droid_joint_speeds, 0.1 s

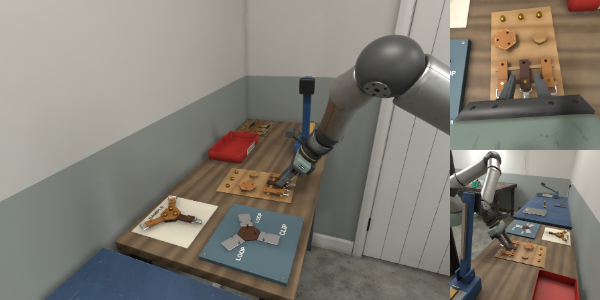R joints -19 55 -57 117 -67 -54 -113, 580 -183 35, 60 4 -80, 7 -100 0, 38. Torso joints 541. Base. Camera 409 617 516, 39 -82 -41, -91 -41 -5

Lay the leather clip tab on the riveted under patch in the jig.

[0.01, 0.02, 0.02, -0.01, 0.03, 0.00, -0.02, 0.66, 0.000, 0.000, 0.000, 0.00]
